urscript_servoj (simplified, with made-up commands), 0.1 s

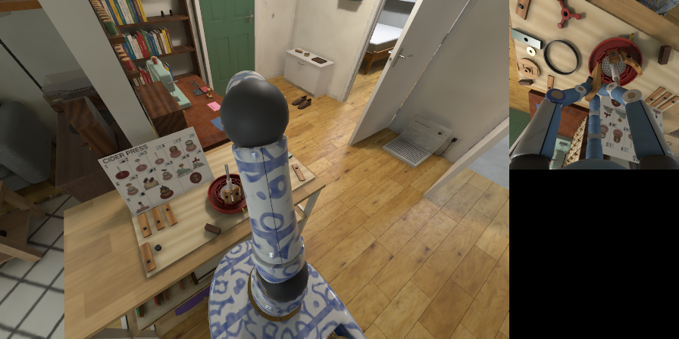R joints 3 19 -24 104 10 50 -114, 492 -177 311, 13 -6 -99, 12 99 -4, 10, tips 0 -13 148, 10 8 146, -11 7 147. Torso joints 591. Base. Camera 5 108 853, 55 -36 -75, -55 -83 0
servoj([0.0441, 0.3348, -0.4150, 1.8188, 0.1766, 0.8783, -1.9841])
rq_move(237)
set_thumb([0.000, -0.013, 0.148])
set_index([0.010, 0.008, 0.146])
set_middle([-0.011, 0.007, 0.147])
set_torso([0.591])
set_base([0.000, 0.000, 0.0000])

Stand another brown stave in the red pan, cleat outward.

servoj([0.1764, 0.4859, -0.3920, 1.6607, 0.3034, 1.0110, -2.0511])
rq_move(255)
set_thumb([0.000, 0.001, 0.141])
set_index([0.007, 0.000, 0.143])
set_middle([-0.006, -0.002, 0.143])
set_base([0.000, 0.000, -0.0002])
